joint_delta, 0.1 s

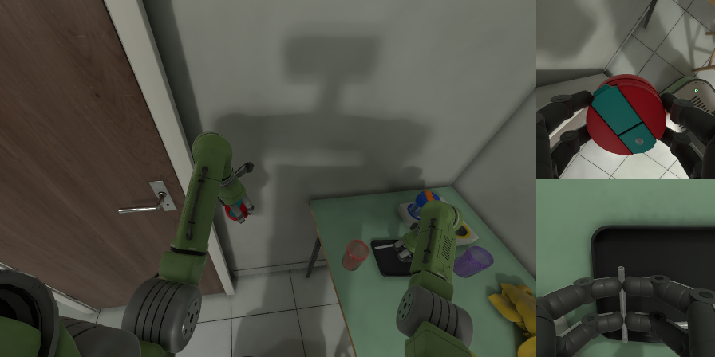R joints 25 14 37 40 30 -106 -92, 541 -429 22, 2 -8 -100, -19 98 -9, 0, tips 18 -11 130, 18 6 130, -18 6 130, -18 -10 131. L joints -2 -24 96 45 58 -140 107, 510 166 238, 15 -8 -99, -64 -77 -4, 64, tips 18 40 146, 18 -40 146, -18 -37 146, -18 38 147. Torso joints 740. Base. Camera 112 11 807, 68 10 -73, 14 -99 0

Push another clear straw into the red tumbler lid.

R500499548489587423494499t500504497i500490494m500489492r500512493 L455609496390540518597485t499486498i504522496m504518497r504480497 B500500500
